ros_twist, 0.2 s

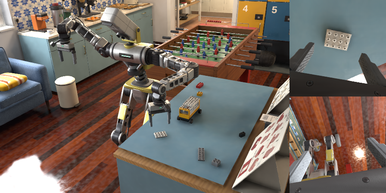R 377 -272 1142, 0 0 -100, 0 -100 0, 110. L 447 447 915, 0 0 -100, 70 -71 0, 88. Base. Camera 1582 1123 1743, -74 -50 -45, -54 84 -5

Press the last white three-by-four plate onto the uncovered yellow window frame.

right_twist: {linear: {x: 0.000, y: 0.000, z: 0.000}, angular: {x: 0.00, y: 0.00, z: 0.00}}
right_gripper: {position: 0.110}
left_twist: {linear: {x: -0.001, y: 0.004, z: -0.082}, angular: {x: 0.00, y: 0.00, z: 0.00}}
left_gripper: {position: 0.088}
cmd_vel: {linear: {x: 0.000, y: 0.000}, angular: {z: 0.00}}
